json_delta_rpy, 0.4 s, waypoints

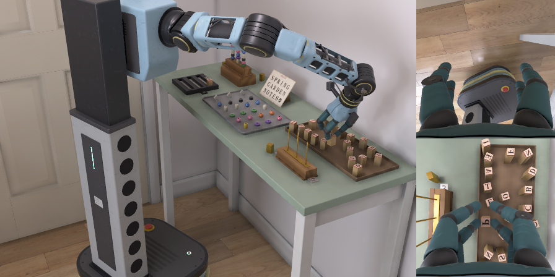R 283 -602 907, 14 44 -89, 95 -31 0, 13, tips 19 -15 131, 19 14 131, -19 16 132, -19 -16 132. L 145 377 465, 0 0 -100, 87 -49 0, 112, tips 19 66 131, 19 -66 131, -19 -66 131, -19 66 131. Base. Camera -977 -1303 1626, 64 61 -47, 69 -73 -1

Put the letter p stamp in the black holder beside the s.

{"right": {"position": {"x": 0.6, "y": 0.3, "z": 1.9}, "rotation": {"roll": 0.4, "pitch": 0.0, "yaw": -0.3}, "thumb": {"thumb_x": 0.0, "thumb_y": 1.3, "thumb_z": -1.1}, "index": {"index_x": 0.0, "index_y": 0.4, "index_z": -0.2}, "middle": {"middle_x": 0.0, "middle_y": -1.5, "middle_z": -0.6}, "ring": {"ring_x": 0.0, "ring_y": 1.8, "ring_z": -0.4}}, "left": {"position": {"x": 0.7, "y": 0.6, "z": -0.5}, "rotation": {"roll": -0.3, "pitch": 0.2, "yaw": 0.0}}, "base": {"forward": 0.3, "left": 0.7, "turn_left": 0.0}}
